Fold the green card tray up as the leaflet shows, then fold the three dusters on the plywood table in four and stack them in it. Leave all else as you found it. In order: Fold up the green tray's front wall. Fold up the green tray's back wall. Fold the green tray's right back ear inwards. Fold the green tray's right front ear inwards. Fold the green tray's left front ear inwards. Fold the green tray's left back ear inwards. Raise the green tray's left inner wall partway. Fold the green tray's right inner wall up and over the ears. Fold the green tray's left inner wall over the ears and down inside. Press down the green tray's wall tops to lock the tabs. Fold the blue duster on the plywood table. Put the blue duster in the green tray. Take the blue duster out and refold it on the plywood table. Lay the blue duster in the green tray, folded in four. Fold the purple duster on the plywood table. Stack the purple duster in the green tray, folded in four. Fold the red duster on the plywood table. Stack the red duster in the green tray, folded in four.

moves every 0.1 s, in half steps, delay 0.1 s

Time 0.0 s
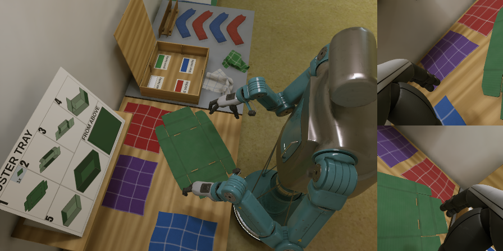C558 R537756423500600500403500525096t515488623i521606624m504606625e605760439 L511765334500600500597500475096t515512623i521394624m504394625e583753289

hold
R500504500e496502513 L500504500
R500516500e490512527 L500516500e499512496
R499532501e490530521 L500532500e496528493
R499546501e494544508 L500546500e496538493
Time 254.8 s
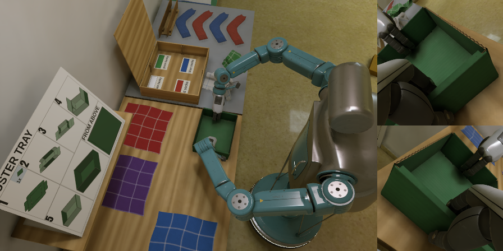C558 R536806455502600508475508403004t516544623i521563624m504564624e602732496 L524807400498599489475489404004t515464623i519445624m504444623e546744319

R500506500 L500510500
hold
L500510500
hold
hold
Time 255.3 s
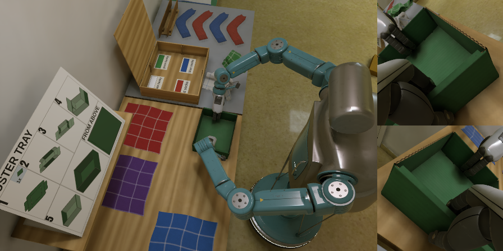C558 R536807456501600508475508403004t516544623i521563624m504563624e602733496 L524807401498599489476489404004t515464623i519445624m504444623e546744320

hold
R499504499t500511495i500493497m500497499 Lt502488496i501507497m500502499
R499502496t499500500i500499500m500499500 L500508500t500499500i500501500m500501500
R499502493t500499500i500501500m500501500 Lt500501500i500499500m500499500
R497502492t500499500i500502500m500502500 Lt500501499i499498500m500498500
Rt500500499i500503500m500503500 Lt500501499i499497500m500497500
R499500496t500500499i500503500m500504500 Lt500501499i500497500m500496500
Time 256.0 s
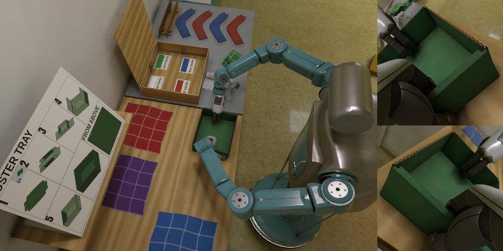C558 R536807455502600508475508403009t515540624i521564624m504564624e601733496 L524808401498599489475489404008t515467624i519444624m504444622e546744320

Rt500489500i500507501m500507501 Lt500507501i501491501m500491502
Rt500484500 Lt501508501i501488501m500492502
Rt500484500i500503501m500503501 Li502487501m500493502
Rt500493500m500499500 Lt500502501i502488502
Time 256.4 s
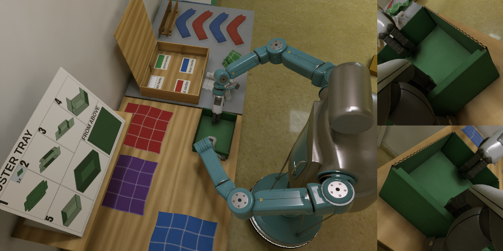C558 R536807454502600508475508403024t515531624i521570625m504571624e601733495 L524808401498599489475489404020t515473624i519438624m504436624e546744320

Rt500499500i500497500m500497500 Li503490502
Lt500499500i502492502m500498501
Li502492502
R500500500
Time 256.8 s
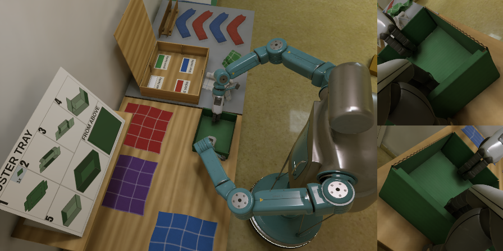C558 R536807454502600508475508403029t515525624i521569625m504569625e601733495 L524807401498599489476489404028t515475624i522431625m504432625e546744320

hold
Li500494501
hold
Li499495501
hold
R501492501 L501498499503502500500e497492494
R501478501497500500500 L500482497506500500500e496488484
R501464501494500500500 L500464497507500499500i500497501
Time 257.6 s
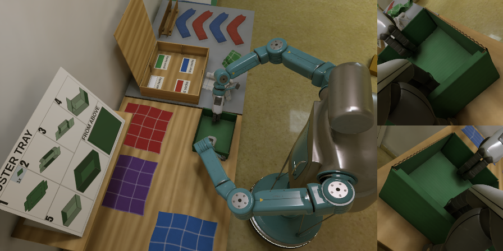C558 R536807454502600508475508403029t515525624i521568625m504569625e601733496 L524807401498599490475490404028t515474624i521430626m504432625e546744320

R504454501493500501500 L503452497508500497500i500504499
R507448501492500503500 L501448496508500497500i500506499
R506448503490500501500 L500448494508500497500
R508456506493500501500 L500454492507500499500
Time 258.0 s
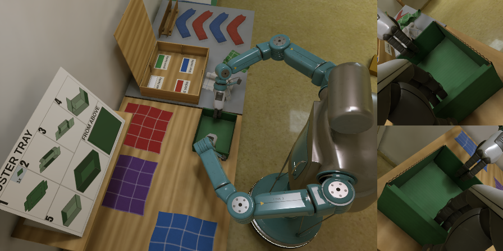C558 R537797454500600504475504403029t515525624i521568625m504569625e604729499 L525798400500600496475496403029t515474624i521429626m504432625e545741315

R510466510 L500466486504500499500
R511478514 L500478483
R513492516 L499492482
R510504513499500499500 L499504487
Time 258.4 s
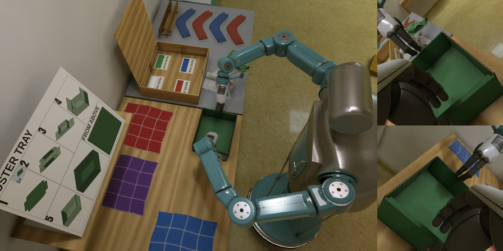C558 R539790456500600501475500403029t515525624i521568625m504569625e608727501 L525790398500600500475500403028t515474624i521431626m504432625e545738311

R504512507 L500512494
R500516503 L499514499
R500516500 L499516499
R500514500 L500516500
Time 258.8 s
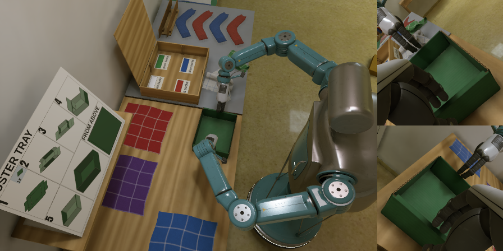C558 R540791458500600500475500403029t515525624i521568625m504569625e609727502 L524792396501600500475500403028t515474624i521431626m504432625e545739309

R500516500 L501514499
R500518500m500500501 L500516497
R500520503i500502501 L500518497
R501522504 L500518497
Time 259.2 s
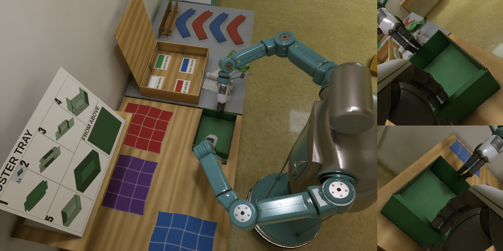C558 R540792457500600499475499403028t515525624i521566624m504568625e609728502 L524793396500600501475501403027t515474624i521431626m504432624e545740310

Ri500504502
L499516496m500498502
Ri500505502
Li499503499
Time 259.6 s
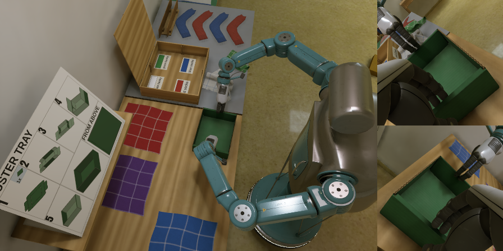C558 R540792457499600498475498403027t515525624i521566625m504568625e609728502 L525795396500600501475501403030t515474624i521430626m504430626e546741310

R501520504i500505501 Lm500502500
Ri500505501
Ri500506501 L497502497i500504499m500503499
R501516504 L497494500
R501512504 L497484500m500504499e494482500
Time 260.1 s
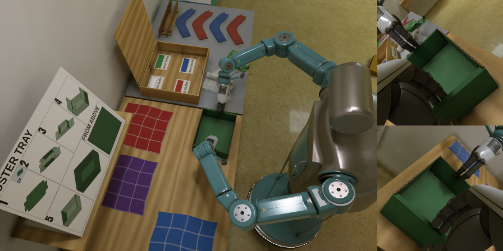C558 R540792457499600498475498403028t515525624i521567625m504569625e609728502 L525795396501600500475500403030t515474624i521430625m504429626e546741310

R503510503i500506501 L497478500i500505499
L497478494i500505500m500504499
Rm499500500 L497486492
Rm499499500 L496494490
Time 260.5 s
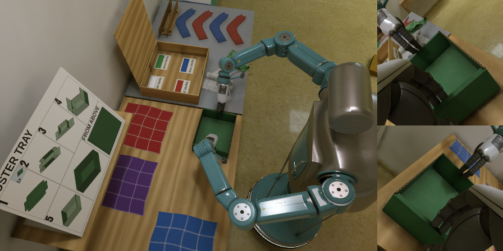C558 R540792457500600499475499403030t515525624i521569625m504569625e609728502 L525792396501600500475500403028t515474624i521431625m504431626e545738309

L494504492m500503499
Ri500501501m500499500 L497512494i500504499
Ri500499501m501500500 L497516497
Ri500498500 L497516497
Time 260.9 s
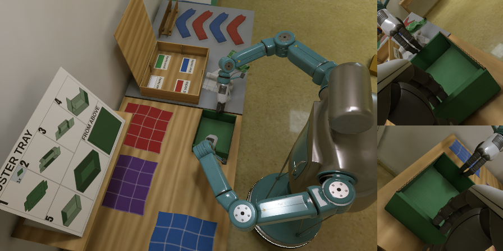C558 R540792457500600499475499403031t515525624i521573626m503568625e609728502 L524792395501600500475500403028t515474624i521432626m504431626e545739309

Ri500496500 L499514499
Ri500495499 L499512499m500502499
R501512504i500494499 L499510499i500502499
Ri500492499 L499508499
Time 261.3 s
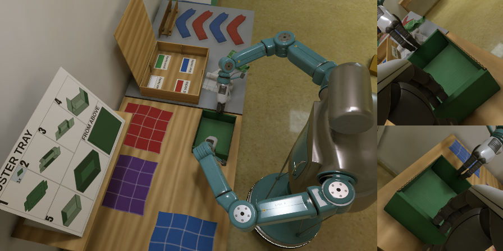C558 R540792457500600499475498403032t515525624i521574627m504569626e609728502 L524795395501600500475500403026t515474624i521433625m504433625e545740309

Ri500491499 Lm500501499
Ri500490499 Li500501500m501500500
Ri500490498 Li499500500
hold
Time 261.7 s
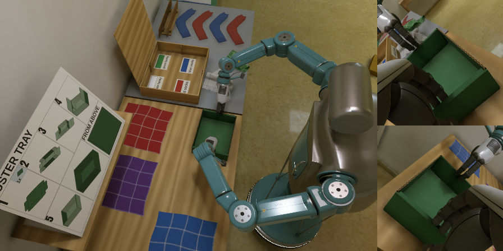C558 R540792457500600498475498403031t515525624i521572626m504569626e609728502 L524795395501600500475500403026t515474624i521433625m504433624e546741309

Ri499491498 Lm499500500
Ri499500500 Li500499500m499499500
Ri500504501
R500502500i500505501
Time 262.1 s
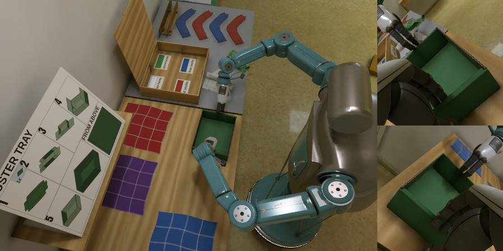C558 R540793458500600500475500403026t515525624i521563624m504568625e609729502 L524796395501600500475500403026t515474624i520433625m504433625e546741309

R500500500
R500494500i500502500 L500492503
R501486501 L501482504
R500482503 L501474504
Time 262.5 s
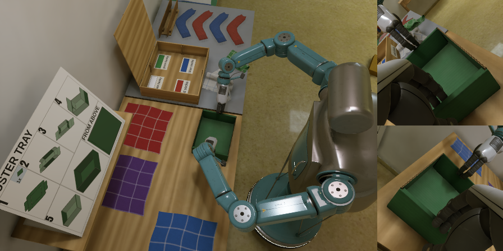C558 R540793458500600500475500403028t515525624i521568625m504568625e609728502 L524795395501600500475500403027t515474624i520432625m504432625e545740309

R500482500e501484501 L500472500
R499484496 L499476496
R499488493 L499480493
R499494490 L499488490
